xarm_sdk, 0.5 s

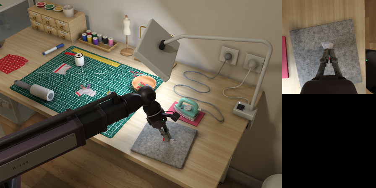R 690 148 44, 36 -36 -86, -71 -71 0, 2. Camera 407 -594 943, 18 74 -65, 97 -23 0
arm.set_servo_cartesian([690.2, 147.8, 43.8, -179.8, -30.8, -45.2])
arm.set_gripper_position(23)

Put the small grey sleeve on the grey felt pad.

arm.set_servo_cartesian([692.7, 145.7, 35.6, -179.8, -26.6, -45.1])
arm.set_gripper_position(0)
